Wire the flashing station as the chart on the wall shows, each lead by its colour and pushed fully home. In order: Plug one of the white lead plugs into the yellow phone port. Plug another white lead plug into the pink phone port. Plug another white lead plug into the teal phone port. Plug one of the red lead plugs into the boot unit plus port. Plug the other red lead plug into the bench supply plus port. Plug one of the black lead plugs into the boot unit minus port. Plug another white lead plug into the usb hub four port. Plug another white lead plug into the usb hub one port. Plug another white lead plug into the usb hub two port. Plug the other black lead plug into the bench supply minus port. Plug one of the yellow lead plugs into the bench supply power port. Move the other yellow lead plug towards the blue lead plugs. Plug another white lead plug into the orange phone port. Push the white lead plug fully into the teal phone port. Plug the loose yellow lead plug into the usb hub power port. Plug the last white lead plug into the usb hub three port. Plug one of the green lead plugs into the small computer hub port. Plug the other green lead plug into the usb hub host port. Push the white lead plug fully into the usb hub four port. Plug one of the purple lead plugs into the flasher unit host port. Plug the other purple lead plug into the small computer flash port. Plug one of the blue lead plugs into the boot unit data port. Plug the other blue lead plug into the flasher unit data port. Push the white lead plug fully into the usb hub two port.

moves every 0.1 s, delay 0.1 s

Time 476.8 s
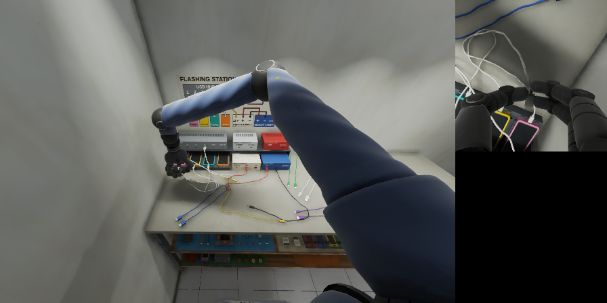C540 R435661397500600501406500465004t500485659i515508660m485514660e533534377

R499475547501515500500t500507496m500493497e490495498
R499486548501511500500t500506497e484499497
R498495546501507499500m500494497
R498502539501504499500m500493497
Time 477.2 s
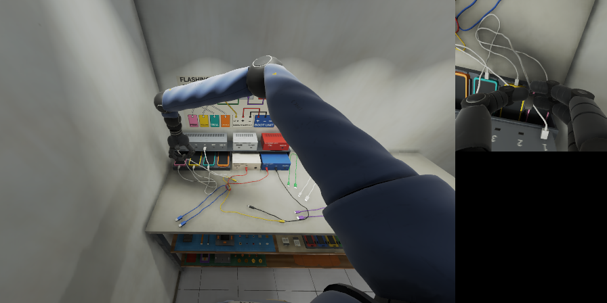C540 R435653418501600501401501485003t500485659i515507659m485514660e530531376

R498504531501502500500t500507496i500496498
R499504521t500508495i500495497m500492496
R499503513502500500500t500509495i500494497m500491496
R499502505i500495497m500492496
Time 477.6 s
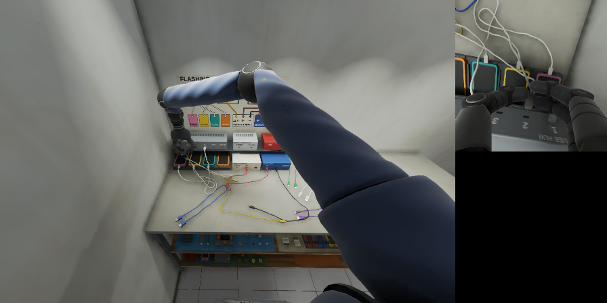C540 R435655431501600501401501488002t500485659i515506659m485514660e523535375

Rt500505497i500499499m500494497
Rt500504498m500494498
Rt500503499i500499500m500495498
hold
